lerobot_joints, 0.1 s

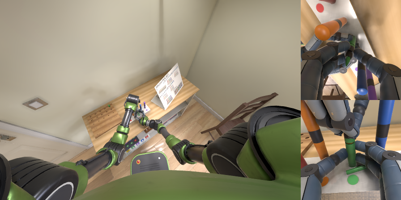R joints -19 3 52 113 -54 -37, 543 49 65, 88 46 -11, 46 -89 0, 7, tips 0 -12 144, 12 12 146, -12 12 146. L joints -22 11 87 -10 -66 -163, 550 50 111, -10 3 -99, 99 -11 -10, 5, tips 0 12 144, 12 -10 146, -12 -10 146. Torso joints 747. Base. Camera 103 -11 939, 53 -8 -84, -15 -99 0
{"right_j1.pos": -19.4, "right_j2.pos": 2.7, "right_j3.pos": 52.5, "right_j4.pos": 112.6, "right_j5.pos": -53.8, "right_j6.pos": -36.7, "right_grip.pos": 6, "right_thumb_x.pos": 0.0, "right_thumb_y.pos": -12.1, "right_thumb_z.pos": 143.8, "right_index_x.pos": 11.5, "right_index_y.pos": 12.5, "right_index_z.pos": 146.4, "right_middle_x.pos": -11.5, "right_middle_y.pos": 12.4, "right_middle_z.pos": 146.3, "left_j1.pos": -21.9, "left_j2.pos": 11.1, "left_j3.pos": 87.4, "left_j4.pos": -10.3, "left_j5.pos": -65.9, "left_j6.pos": -163.2, "left_grip.pos": 4, "left_thumb_x.pos": 0.0, "left_thumb_y.pos": 12.4, "left_thumb_z.pos": 144.4, "left_index_x.pos": 11.5, "left_index_y.pos": -9.7, "left_index_z.pos": 145.9, "left_middle_x.pos": -11.5, "left_middle_y.pos": -9.8, "left_middle_z.pos": 145.9, "t1.pos": 747.1, "forward.pos": 0.0, "left.pos": 0.0, "turn_left.pos": 0.0}

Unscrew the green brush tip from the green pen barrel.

{"right_j1.pos": -19.4, "right_j2.pos": 2.6, "right_j3.pos": 52.5, "right_j4.pos": 112.6, "right_j5.pos": -53.8, "right_j6.pos": -36.6, "right_grip.pos": 0, "right_thumb_x.pos": 0.0, "right_thumb_y.pos": 9.9, "right_thumb_z.pos": 131.9, "right_index_x.pos": 11.5, "right_index_y.pos": -7.3, "right_index_z.pos": 137.2, "right_middle_x.pos": -11.5, "right_middle_y.pos": -8.1, "right_middle_z.pos": 136.2, "left_j1.pos": -23.7, "left_j2.pos": 12.2, "left_j3.pos": 85.9, "left_j4.pos": -23.3, "left_j5.pos": -72.5, "left_j6.pos": -136.7, "left_grip.pos": 0, "left_thumb_x.pos": 0.0, "left_thumb_y.pos": 2.3, "left_thumb_z.pos": 139.9, "left_index_x.pos": 11.5, "left_index_y.pos": -1.5, "left_index_z.pos": 143.1, "left_middle_x.pos": -11.5, "left_middle_y.pos": -2.3, "left_middle_z.pos": 143.0, "t1.pos": 747.1, "forward.pos": -0.1, "left.pos": -0.2, "turn_left.pos": 0.0}
